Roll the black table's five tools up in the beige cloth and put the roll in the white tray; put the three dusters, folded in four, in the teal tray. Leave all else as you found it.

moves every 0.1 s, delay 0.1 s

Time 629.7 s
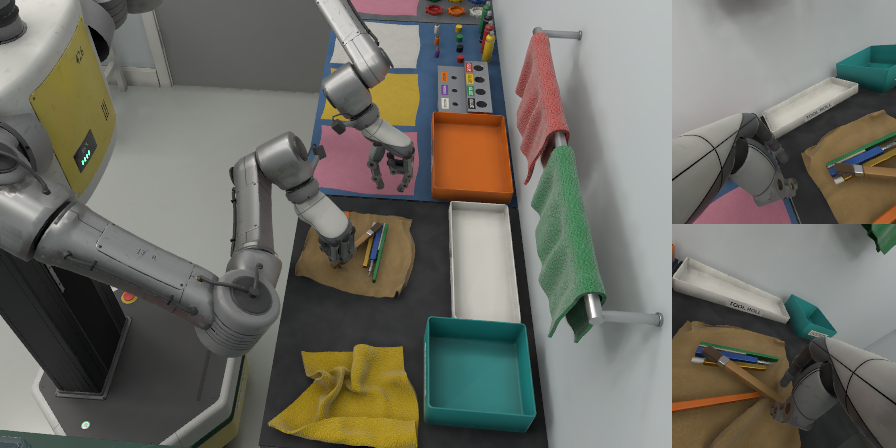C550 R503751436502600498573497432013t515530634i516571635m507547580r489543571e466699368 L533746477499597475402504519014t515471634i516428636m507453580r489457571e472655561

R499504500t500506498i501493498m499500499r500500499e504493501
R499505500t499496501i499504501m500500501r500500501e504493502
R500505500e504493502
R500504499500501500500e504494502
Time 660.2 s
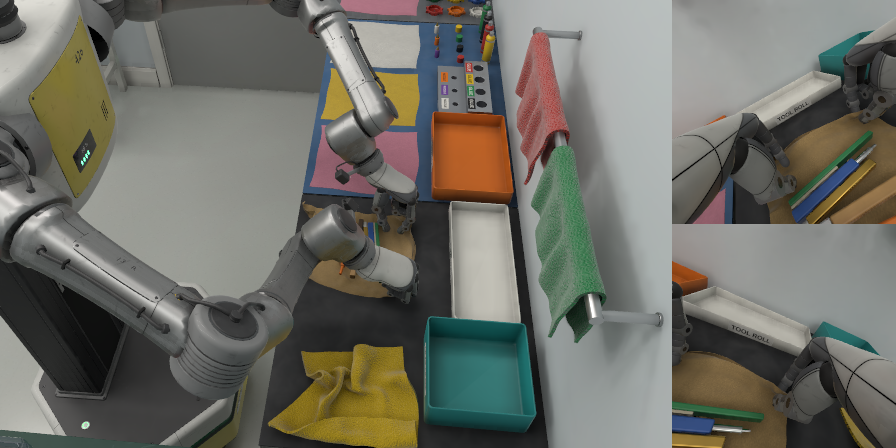C550 R533758419510598515595495470000t517541633i518558634m507547577r489543569e465680344 L535759458499598479402503520004t516465633i517437634m507453571r489455564e481666543

Rm500500497r500500497 Lt500496500
Ri500499500m500500497r500500497 Lt500497500
Ri500499500m500500497r500501498 Lt500496499i500502499
Ri500500501m500500499 Lt500496499
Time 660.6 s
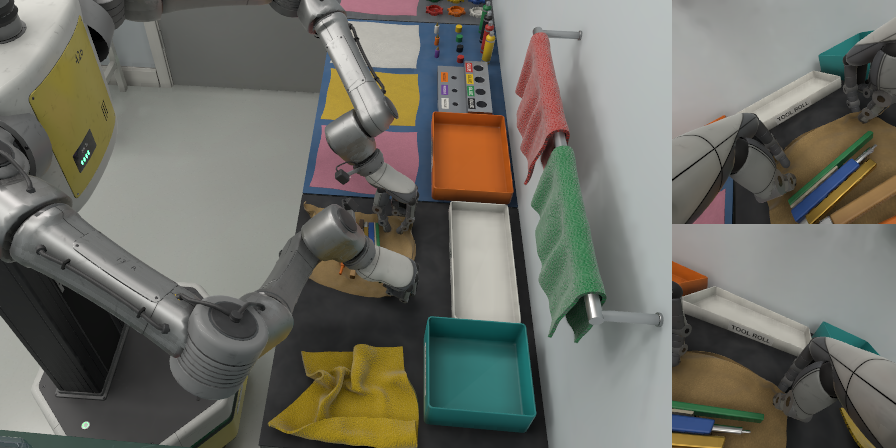C550 R533758419510598515595495470000t517541633i518558634m507548574r489544565e465680344 L535758458499598479402503520002t516464634i517438634m507453571r489455564e481666543

Rt500499501i500502501m500500501r500501501 Lt500497499i500501500m500500501r500500501
Rm500500502r500500502 L500500500t499502500i499495501m500500502r500501503
Rm500500503r500500503 L500498500t499507501i499490502m500500505r500501506
L500496500t499508501i499489501r500501506
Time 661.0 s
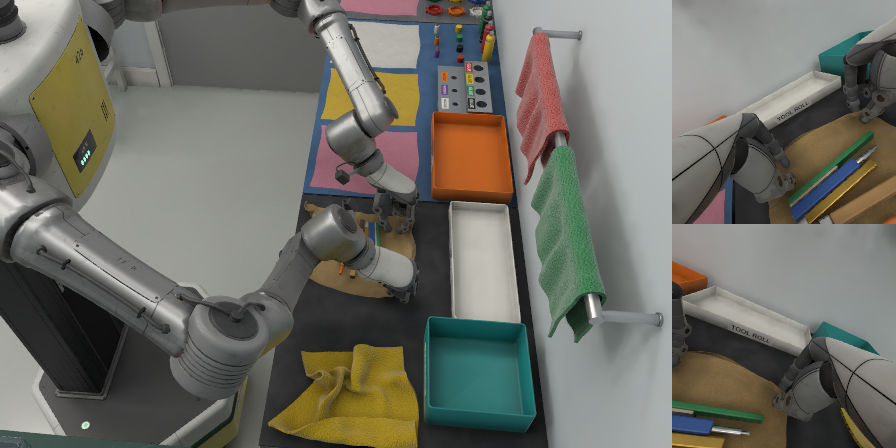C550 R534758419510598515595495470000t517540634i518560635m507547575r489544567e465680344 L535759458499598479402503520005t516465633i517435635m507453574r489456567e481666543

Rm500500502r500500502 L499494501501500500500t498508501r500500505
R499499500m500500502 L499493501502500501500t499504500m499500502
Rr500499501 L500494500m499500502r500500501
Rr500499501 L501495500501500502500t500504500i500496500m500500502
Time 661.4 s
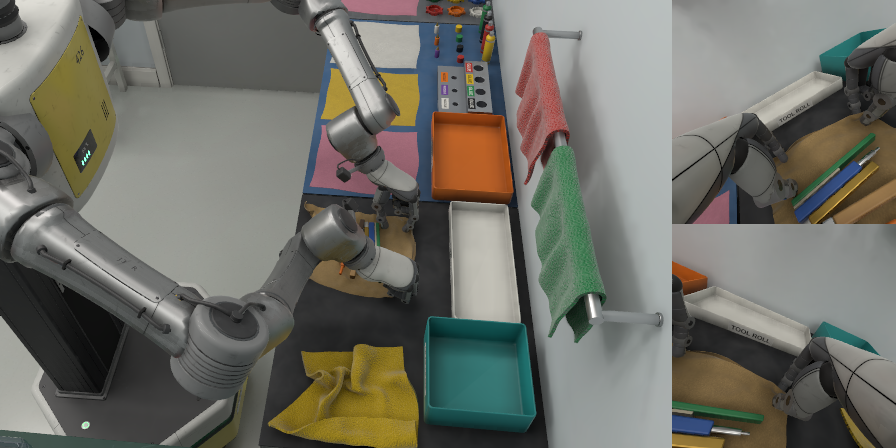C550 R534758419510598515595495470000t517540634i518560635m507547578r489544569e465680344 L535756458498598481402502519016t515472634i517427635m507453578r489456571e482664543

Rm500500501 L501497500t499507500i500493500m500500502
Rr500500501 L502498500501500501500t499508500i500492500m500500502
L502498500501500501500
L502498501501500501500
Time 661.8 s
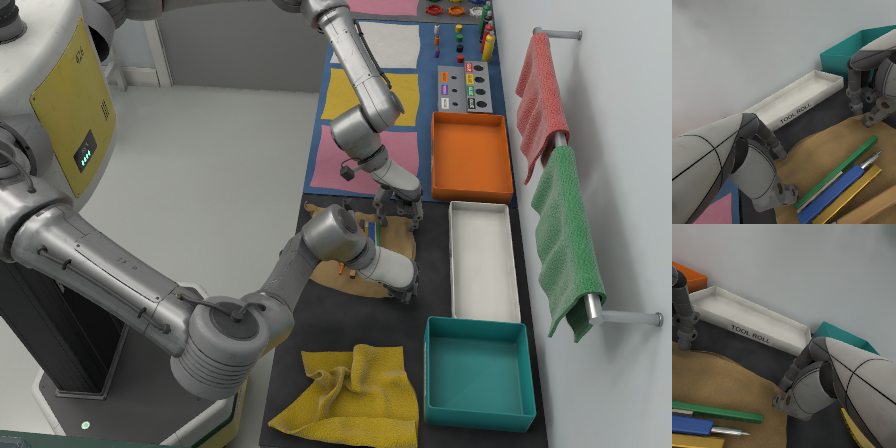C550 R534758419510598515595495470000t517540634i518560635m507547578r489543570e465680344 L536756458496598482402500520027t514479634i517419635m507453580r489456571e482663542

L501499501501500501500e503496494
L501499501501500501500
L501499500
L500501500500500501500
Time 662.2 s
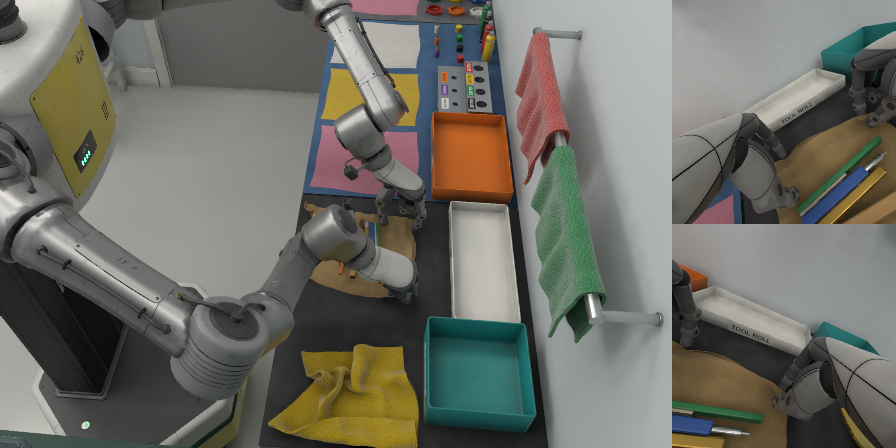C550 R534758419510598515595495470000t517540634i518560635m507547578r489544570e465680344 L537756459495599483402498520028t514480634i517419635m507453580r489456571e483661541

L499503500
L499504500
L499504500
L499503500
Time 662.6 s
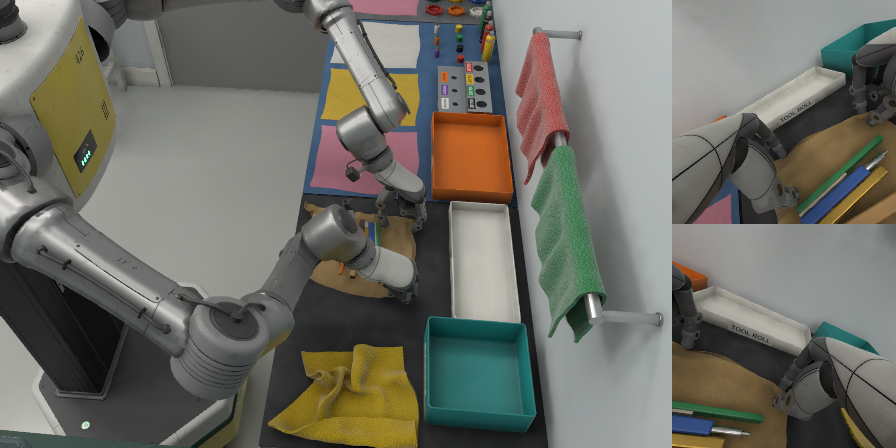C550 R534758419510598515595495470000t517540634i518560635m507547578r489544570e465680344 L538757459494598483402497520028t514480634i517419635m507453580r489456571e483662540

L499502500
L499501500
hold
hold
